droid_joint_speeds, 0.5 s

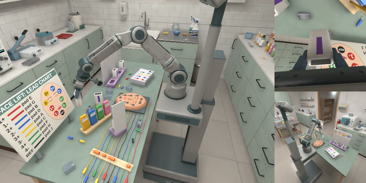R joints -12 40 24 82 -32 40 33, 670 292 202, 39 11 -91, -27 96 0, 58. Torso joints 563. Base. Camera 61 1022 831, 22 -78 -58, -96 -27 -1

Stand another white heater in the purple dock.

[0.45, -0.26, -0.05, 0.34, 0.17, -0.13, -0.17, 0.57, 0.000, 0.000, 0.000, 0.000]
